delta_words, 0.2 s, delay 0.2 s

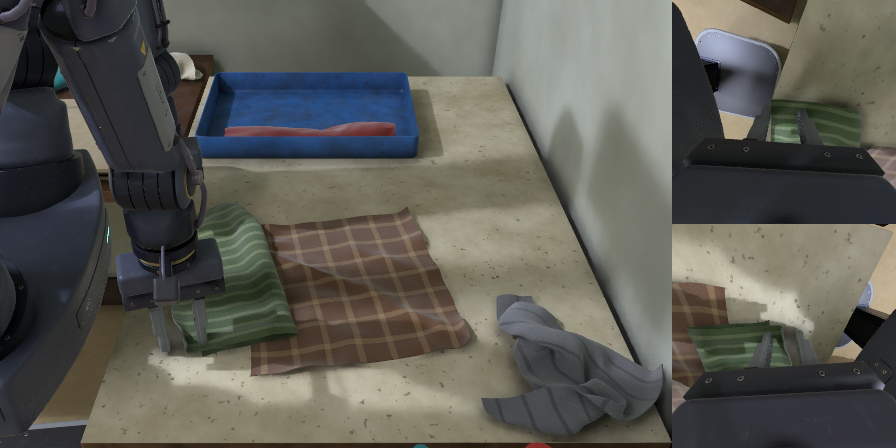R -183 595 590, 0 100 0, -95 0 -30, 32. L -245 597 831, 0 100 0, 96 0 28, 38. Base. Camera 611, 0 59 81, 100 0 0

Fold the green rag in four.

R down 2 L down 1
